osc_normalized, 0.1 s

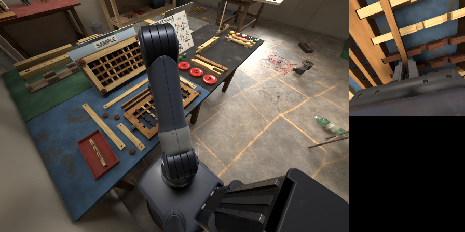R 454 -234 26, 0 1 -100, -100 -2 0, 11. Base. Head -46 56. Camera -10 101 664, 39 -41 -83, -72 -69 0

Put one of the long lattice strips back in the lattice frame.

[0.000, 0.002, 0.000, 0.000, 0.000, 0.000, 0.52, 0.000, 0.000, 0.000, 0.000, 0.000]
